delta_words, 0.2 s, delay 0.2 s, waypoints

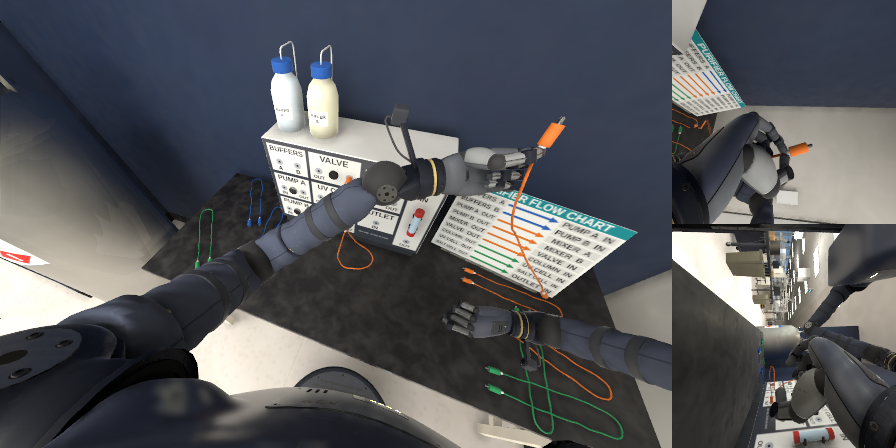R 302 628 196, -57 52 63, -82 -38 -43, 21, tips 16 22 107, 17 72 108, 7 43 74, -10 40 66, -21 39 60. L 289 179 264, 72 -50 -48, -68 -37 -63, 0, tips 17 -36 106, 19 -52 108, 6 -45 63, -10 -43 57, -22 -42 52. Base. Head 11 52. Camera 763, 0 78 62, 100 0 0

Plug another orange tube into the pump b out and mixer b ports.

R right 0 tipaway 0 open 1t500500500i500500500m500500500r500501500l500500500 L right 20 up 10 away 20 tipleft 1t501491496i502508495m500501501r500499499l500500499 B500500500
